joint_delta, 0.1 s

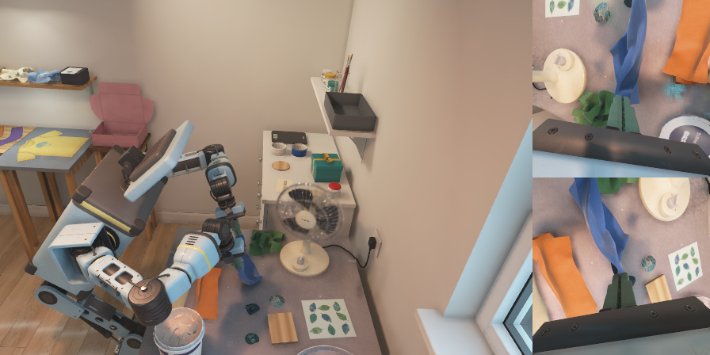R joints 136 43 -87 111 -94 79 -22, 555 -144 147, 34 19 -92, 94 0 35, 2. L joints 135 27 -86 109 -99 83 -7, 535 42 144, 35 -17 -92, -94 -3 -35, 2. Torso joints 266. Base. Camera 631 -1145 1129, 0 86 -52, 100 3 6

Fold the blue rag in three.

R528507502519472492512501 L521506510495476493462501 B500500500
